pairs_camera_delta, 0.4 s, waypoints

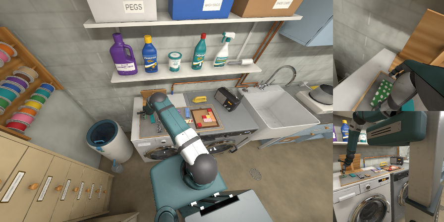R -233 31 1120, -32 61 73, -12 -79 60, 60, tips 15 -4 124, 15 97 125, 6 44 74. Base. Camera 958, 0 -61 -79

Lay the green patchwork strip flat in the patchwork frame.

position x=+1 y=+14 z=+20 rotation rx=+0.1 ry=+0.3 rz=+0.4 grip=-1 thumb thumb_x=+0 thumb_y=+0 thumb_z=+0 index index_x=+0 index_y=+0 index_z=+0 middle middle_x=+0 middle_y=+0 middle_z=+0 | base forward=+0 left=+0 turn_left=+0.0
